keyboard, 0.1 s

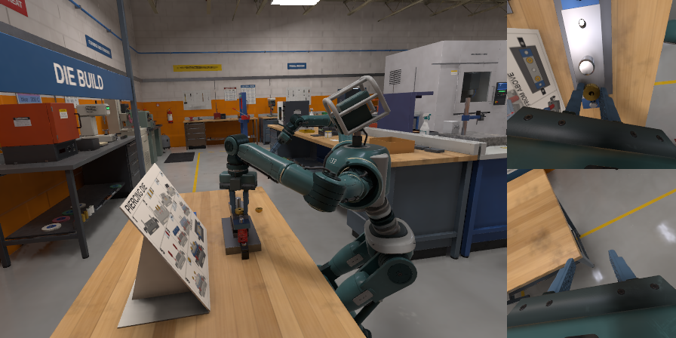R 96 260 1522, -63 77 6, 9 -1 100, 62. L -57 327 836, -1 100 0, 98 1 -18, 28. Base. Camera 445, -1 23 97, 100 4 0

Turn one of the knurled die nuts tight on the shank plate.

L> w1 e12 x28
